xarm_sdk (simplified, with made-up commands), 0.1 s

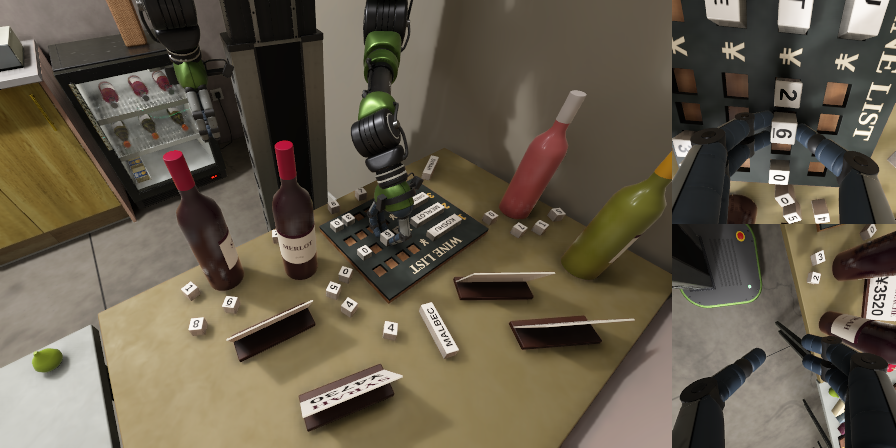R 111 -222 1045, 33 -1 -95, 95 0 33, 37, tips 0 -28 146, 12 26 146, -12 26 146. L 403 84 865, 0 0 -100, 98 21 0, 20, tips 0 18 145, 12 -19 146, -12 -19 146. Base. Camera 794 -213 1389, -64 28 -72, 40 92 -1
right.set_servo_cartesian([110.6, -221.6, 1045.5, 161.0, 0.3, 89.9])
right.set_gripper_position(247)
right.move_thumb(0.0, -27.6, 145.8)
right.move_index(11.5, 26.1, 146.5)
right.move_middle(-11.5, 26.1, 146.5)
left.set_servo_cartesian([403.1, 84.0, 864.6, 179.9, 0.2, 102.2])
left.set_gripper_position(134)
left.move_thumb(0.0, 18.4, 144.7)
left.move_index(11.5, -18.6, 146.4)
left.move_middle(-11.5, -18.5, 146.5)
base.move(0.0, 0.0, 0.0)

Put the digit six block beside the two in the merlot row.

right.set_gripper_position(253)
right.move_thumb(0.0, -27.9, 145.9)
right.move_index(11.5, 26.9, 147.0)
right.move_middle(-11.5, 26.9, 147.0)
left.set_servo_cartesian([402.6, 84.1, 859.1, 179.9, 0.2, 102.2])
left.set_gripper_position(34)
left.move_thumb(0.0, 10.4, 142.2)
left.move_index(11.5, -11.9, 144.5)
left.move_middle(-11.5, -11.6, 144.5)
base.move(0.1, 0.0, 0.0)
